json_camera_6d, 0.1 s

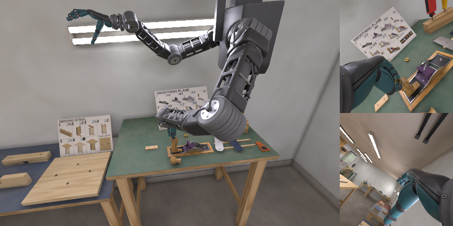R -391 -367 686, -74 67 5, -58 -61 -54, 96, tips 15 -12 123, 21 106 124, 4 106 125, -13 107 122. L 21 138 912, 8 88 47, -13 47 -87, 12, tips 17 -35 124, 20 -64 125, 3 -60 125, -12 -57 121. Base. Camera 680, -5 -88 -47
{"right": {"position": [-0.391, -0.367, 0.686], "rotation": [0.329, 0.432, -0.840, -0.582, -0.608, -0.541], "gripper": 0.096, "thumb": [0.015, -0.012, 0.123], "index": [0.021, 0.106, 0.124], "middle": [0.004, 0.106, 0.125], "ring": [-0.013, 0.107, 0.122]}, "left": {"position": [0.021, 0.138, 0.912], "rotation": [0.988, -0.002, -0.154, -0.135, 0.474, -0.870], "gripper": 0.012, "thumb": [0.017, -0.035, 0.124], "index": [0.020, -0.064, 0.125], "middle": [0.003, -0.060, 0.125], "ring": [-0.012, -0.057, 0.121]}, "base": [0.000, 0.000, 0.000]}

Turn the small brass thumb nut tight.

{"right": {"position": [-0.392, -0.368, 0.686], "rotation": [0.329, 0.433, -0.840, -0.582, -0.608, -0.541], "gripper": 0.096, "thumb": [0.015, -0.012, 0.123], "index": [0.021, 0.106, 0.124], "middle": [0.004, 0.106, 0.125], "ring": [-0.013, 0.107, 0.122]}, "left": {"position": [0.020, 0.135, 0.911], "rotation": [0.987, 0.000, -0.159, -0.140, 0.475, -0.869], "gripper": 0.017, "thumb": [0.017, -0.031, 0.124], "index": [0.020, -0.067, 0.125], "middle": [0.003, -0.063, 0.125], "ring": [-0.012, -0.061, 0.121]}, "base": [0.000, 0.000, 0.000]}
